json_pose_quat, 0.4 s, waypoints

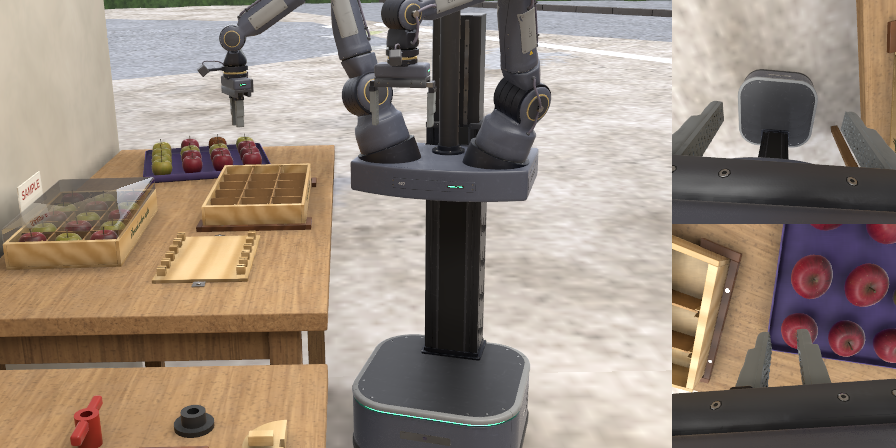R 141 -545 151, 0 0 -100, -71 -70 0, 23. L 445 -9 233, 0 0 -100, 0 -100 0, 110. Base. Camera 2171 431 578, -90 -31 -31, -32 95 -3
{"right": {"position": [0.141, -0.545, 0.151], "rotation": [0.000, -0.922, 0.387, -0.002], "gripper": 0.023}, "left": {"position": [0.445, -0.009, 0.233], "rotation": [0.001, -1.000, 0.000, 0.001], "gripper": 0.110}, "base": [0.000, 0.000, 0.000]}

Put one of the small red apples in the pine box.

{"right": {"position": [0.140, -0.545, 0.151]}, "left": {"position": [0.445, -0.008, 0.233]}, "base": [-0.051, -0.033, 0.044]}
